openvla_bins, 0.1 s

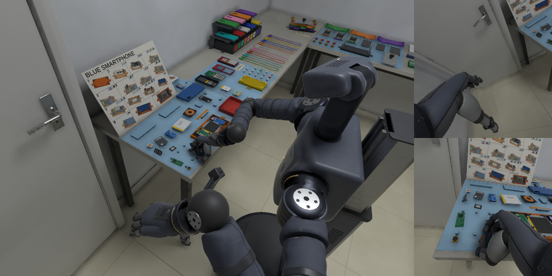R -46 83 1057, -41 82 40, -64 -57 52, 8, tips 18 31 107, 18 63 108, 6 43 74, -10 40 66, -21 39 59. L -102 223 597, -6 72 69, 93 30 -23, 96, tips 15 12 123, 21 -106 124, 4 -106 125, -13 -107 122, -28 -104 102. Base. Camera 800, 7 -72 -69

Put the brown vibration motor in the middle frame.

128 129 129 128 123 123 19 128 128 128 128 128 128 128 128 128 128 128 128 128 128 128 128 128 128 128 128 128 255 128 128 128 128 128 128 128 128 128 128 128 128 128 128 128 128 128 128
